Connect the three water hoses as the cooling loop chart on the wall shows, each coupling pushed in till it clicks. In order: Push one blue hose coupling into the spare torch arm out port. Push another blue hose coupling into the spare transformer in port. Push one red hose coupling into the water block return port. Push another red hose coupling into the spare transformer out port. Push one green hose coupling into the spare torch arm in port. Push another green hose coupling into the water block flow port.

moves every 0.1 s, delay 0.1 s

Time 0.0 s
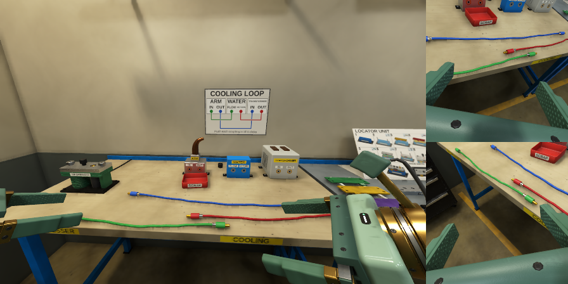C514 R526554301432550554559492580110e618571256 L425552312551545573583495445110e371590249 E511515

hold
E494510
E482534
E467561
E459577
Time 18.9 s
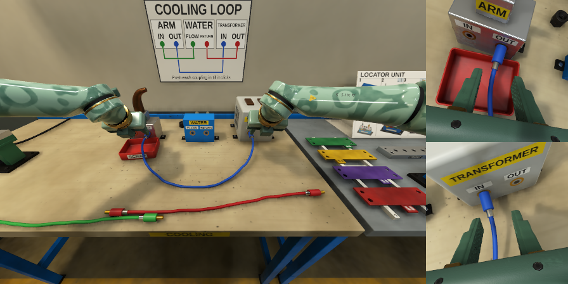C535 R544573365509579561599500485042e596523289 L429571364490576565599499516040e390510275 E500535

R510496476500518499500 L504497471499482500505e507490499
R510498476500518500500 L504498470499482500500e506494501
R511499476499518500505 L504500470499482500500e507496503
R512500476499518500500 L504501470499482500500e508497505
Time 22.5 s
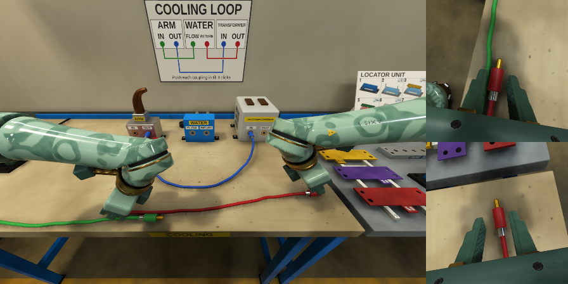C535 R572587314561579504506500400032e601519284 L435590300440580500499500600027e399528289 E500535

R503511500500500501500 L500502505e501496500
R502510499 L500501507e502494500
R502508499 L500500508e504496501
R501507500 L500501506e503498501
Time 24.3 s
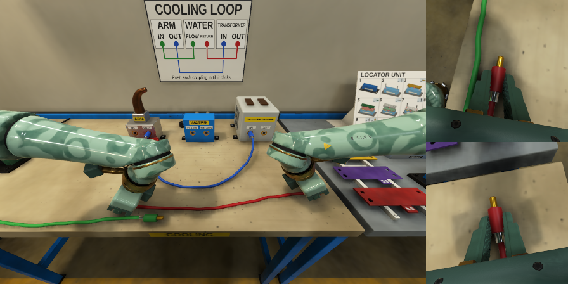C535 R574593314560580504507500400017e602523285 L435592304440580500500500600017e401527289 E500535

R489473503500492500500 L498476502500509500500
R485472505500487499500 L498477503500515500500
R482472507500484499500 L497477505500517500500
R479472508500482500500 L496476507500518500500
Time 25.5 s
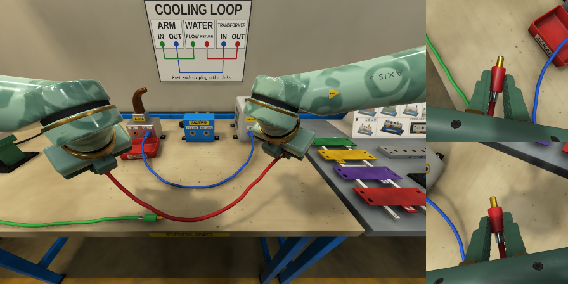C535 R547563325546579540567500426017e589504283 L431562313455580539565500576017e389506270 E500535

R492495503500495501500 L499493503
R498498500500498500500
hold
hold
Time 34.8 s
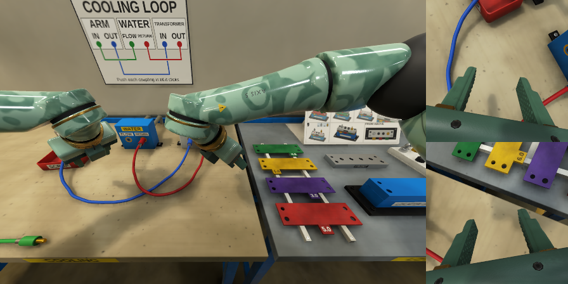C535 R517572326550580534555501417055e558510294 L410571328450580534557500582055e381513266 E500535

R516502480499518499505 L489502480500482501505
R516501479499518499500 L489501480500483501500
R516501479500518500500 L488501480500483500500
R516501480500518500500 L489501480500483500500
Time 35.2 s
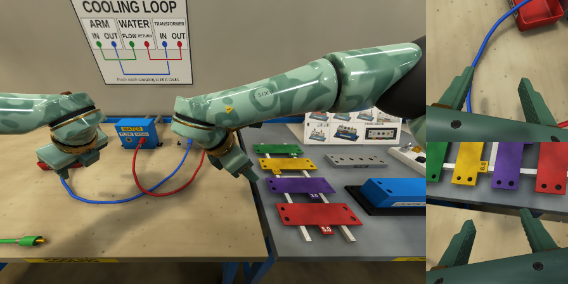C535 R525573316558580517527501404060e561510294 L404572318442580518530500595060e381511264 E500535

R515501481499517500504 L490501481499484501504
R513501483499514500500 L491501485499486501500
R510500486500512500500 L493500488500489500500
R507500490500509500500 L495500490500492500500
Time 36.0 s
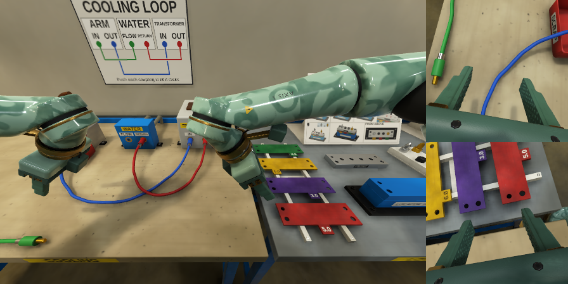C535 R532574307560580500500501400064e567512294 L399573309440580502504500600064e379511262 E500535

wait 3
L501499500
hold
hold
L500500499
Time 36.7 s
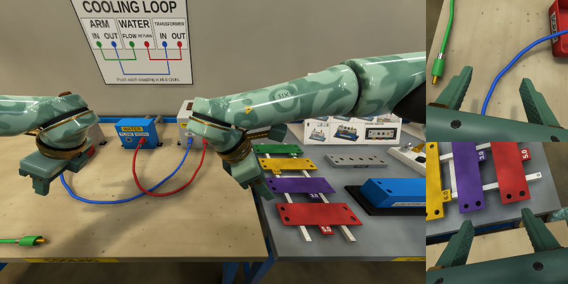C535 R532574307560580500500500400064e567512294 L399572310440580502504500600064e380511263 E500535

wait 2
B500502500
B499507500
B498512500
B497517500
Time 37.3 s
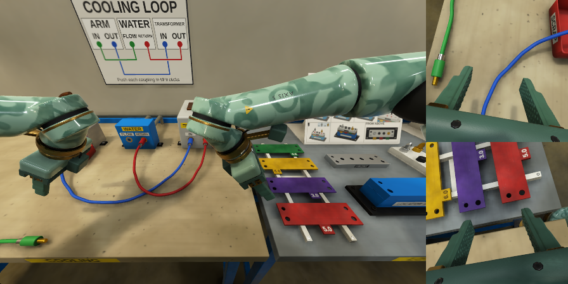C535 R532574307560580500500500400064e567512294 L399572309440580502504500600064e379511262 E500535

B496522500
B496527500
B495531501
B494535501
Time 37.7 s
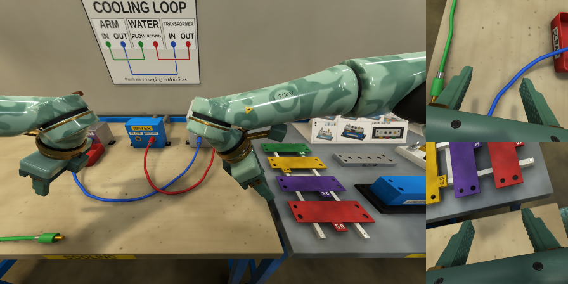C535 R532574307560580500500500400064e565512294 L399572309440580502504500600064e377511262 E500535

B494540500
B493543500
B492546501
B492549501
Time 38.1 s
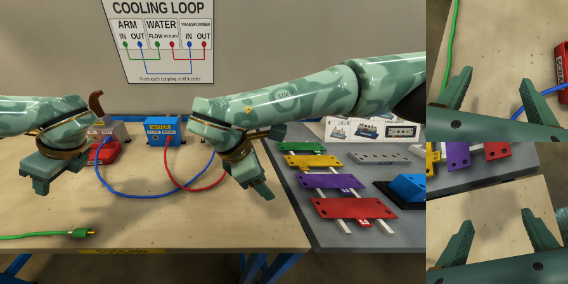C535 R532574307560580500500500400064e565512293 L399573309440580502504500600064e377511262 E500535

B492552501
B492554501
B491555501
B491556501
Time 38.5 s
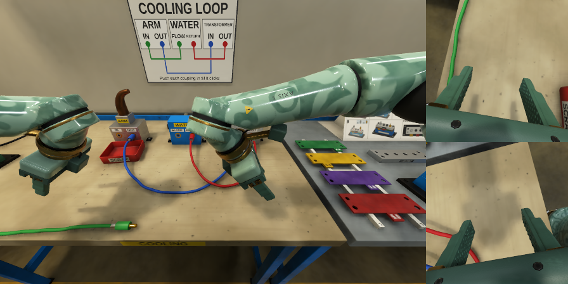C535 R532574307560580500500500400064e567512294 L399573309440580502504500600064e379511263 E500535

B491557500
B491557500
B491556501
B491556501
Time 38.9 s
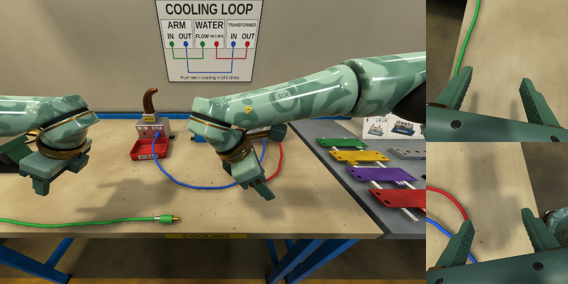C535 R532574307560580500500500400064e564512294 L399573309440580502504500600064e376511262 E500535

B491555501
B491553501
B492551501
B492548500
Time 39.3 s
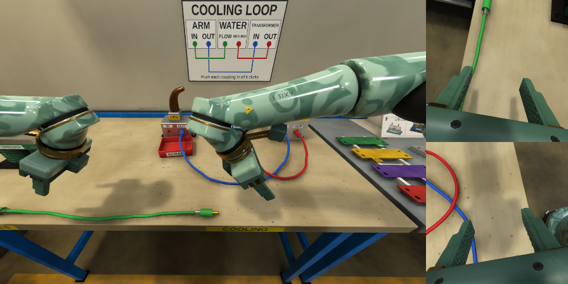C535 R532574307560580500500500400064e565512294 L399573310440580502504500600064e377511262 E500535

B493545500
B493542501
B494538501
B495534500
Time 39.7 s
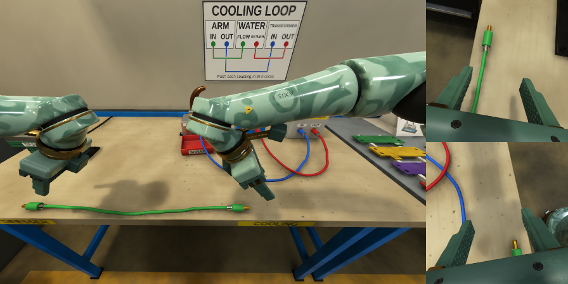C535 R532574307560580500500500400064e568512294 L399573309440580502504500600064e380511263 E500535

B495530500
B496526501
B497521501
B497516500
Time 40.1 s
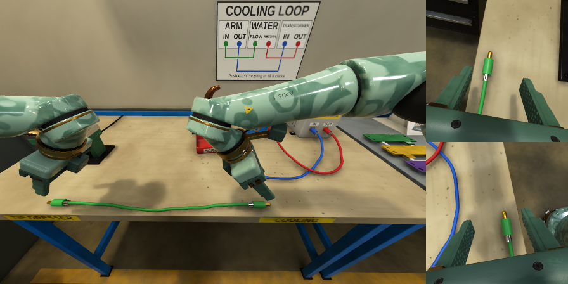C535 R532574307560580500500501400064e567512294 L399573310440580502504500600064e379511263 E500535

B498511500
B499506500
hold
hold
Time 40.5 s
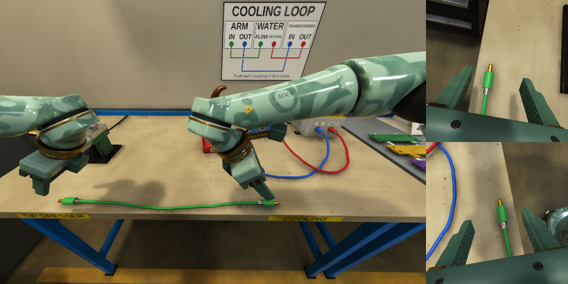C535 R532574307560580500500501400064e568512294 L399573310440580502504500600064e380511263 E500535

hold
hold
hold
R503509499500500500486 L500509498500499500486
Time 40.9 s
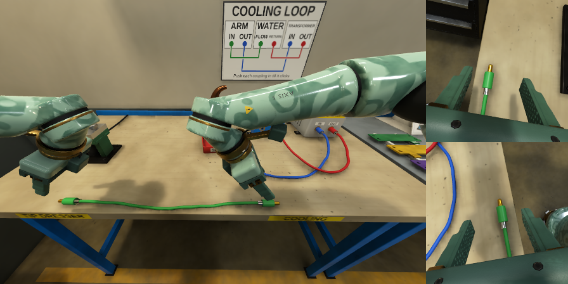C535 R532574307560580500500500400064e568512294 L399573310440580502504500600064e379511263 E500535

R507519498500501500468 L499520496500499500468
R509527499 L498527496500498500500
R509530499 L498530496
R507528498 L498528496500499500500
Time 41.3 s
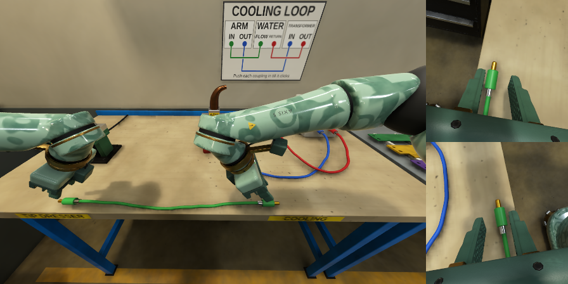C535 R535585306560580500499500400032e570520297 L399584308439580501501500600032e378517265 E500535

R505524498500501501500 L497524497500499500500
R504518499 L497517498
R503511500 L498511499
R501505499
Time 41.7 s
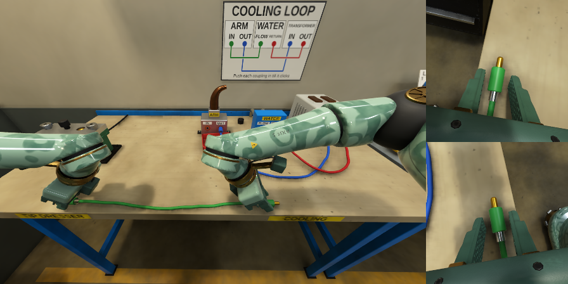C535 R537593306560580499498500400032e572526298 L397592307439579500500500600032e378521267 E500535

L500501500
hold
R500499500
R500499500500500500468 L500499499500500500468
hold
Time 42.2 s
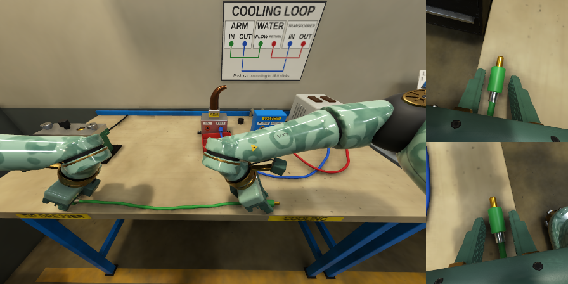C535 R537594306559580499498500400032e572527298 L397593308439579500500500600032e378521267 E500535

hold
hold
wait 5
L499499499
hold
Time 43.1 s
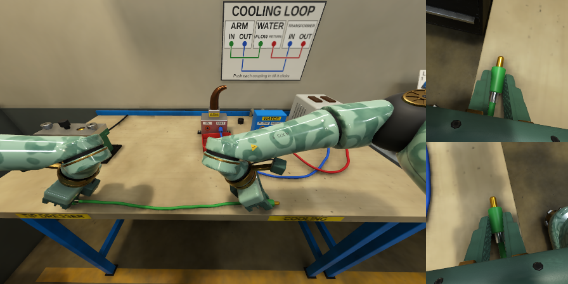C535 R537594306559580499498500400017e572527298 L397592308439580500500500600017e378521267 E500535

hold
hold
R498489501500499500500 L502489502500501500500
R496479504500497500500 L503478504500504500500e501491496
R494473506500492499500 L504472506501509500500e498489491
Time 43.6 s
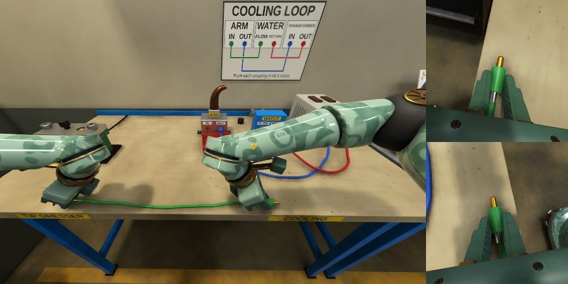C535 R537592306559580499499500400017e572525298 L397591308439580500501500600017e378520266 E500535

R491471507500486499500 L505472507501515500500
R489471509500483500500 L506472509500518500500
R488471511500483500500 L507472511500518500500
R486472512500483500500 L509473513500518500500
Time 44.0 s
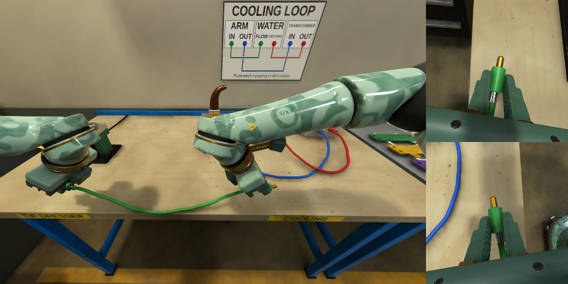C535 R532578311558580512521500402017e568512294 L400577312441580515525500597017e377513261 E500535

R484474514500482500500 L509474514500519500500
R483475515501482500500 L510474515500519500500
R483476515501483500500 L510475515501518500500
R484478515500484500500 L510477515501517500500
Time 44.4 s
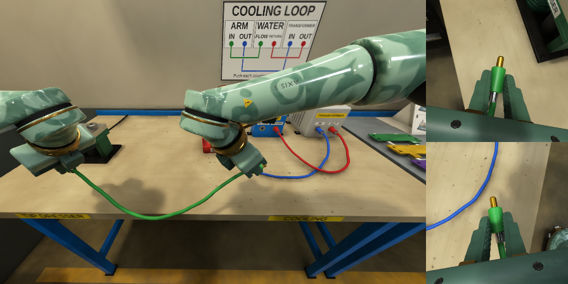C535 R525566317553580527546500411017e564504290 L404565318448580531551500586017e377509257 E500535

R485480513500485500500 L509480514500516499500
R487483511500487500500 L508483511500513499500
R490487508500491500500 L506486508501510500500e498502498
R495493504501495500500 L503492504
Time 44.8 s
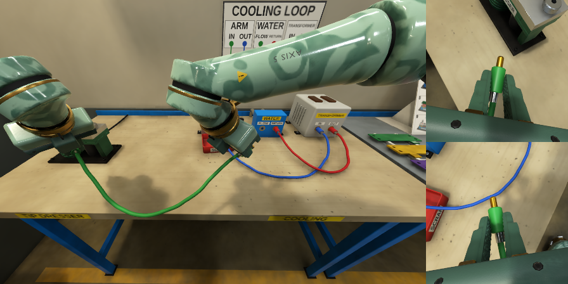C535 R519558323546580537563499423017e562500288 L408557324456580542569500573017e376508255 E500535

L501498501500501500500
hold
hold
hold
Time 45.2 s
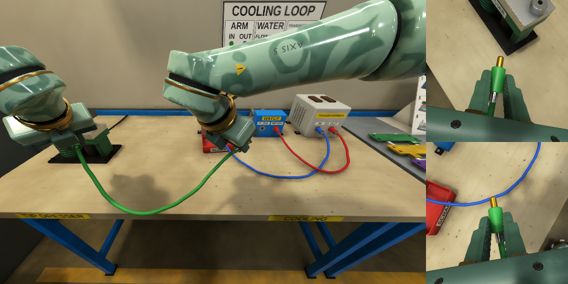C535 R518557324545580539566500425017e562500288 L408556325457579543571500571017e376509255 E500535

hold
B502494500
B505483500
B509472500
R504500500499500501500 B512462500
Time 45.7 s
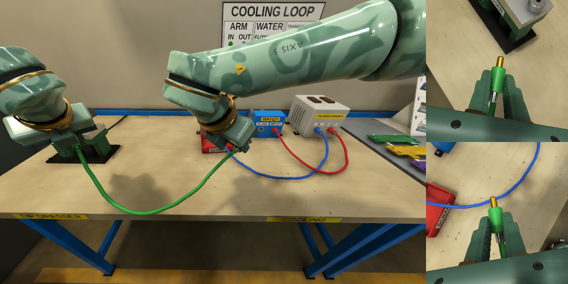C535 R518557324546580539565500424017e565500288 L408556325457580543571500571017e379509256 E500535

B515453500
R501499500 B517446500
B518442500
B518440500
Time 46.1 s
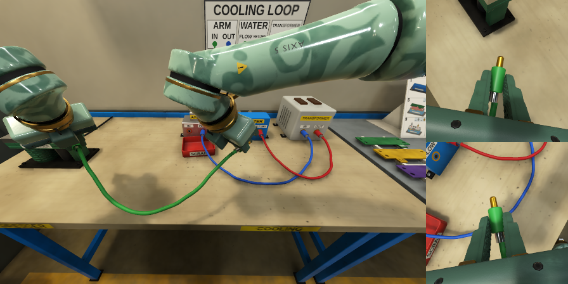C535 R518557324545580539566499424017e563500288 L408556325457579543571500571017e377509255 E500535

B518441500
B518444500
B516449499
B513457499
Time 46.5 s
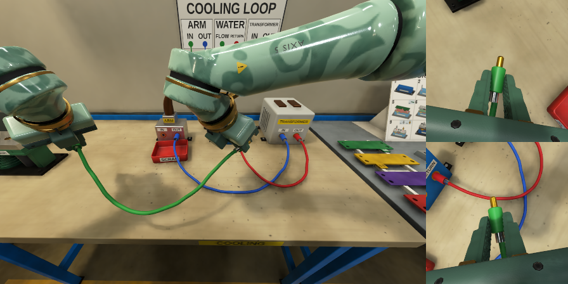C535 R518557324545581539566500424017e562500288 L408556325457579543571500571017e376509255 E500535

B510467500
B507478500
B503489500
hold
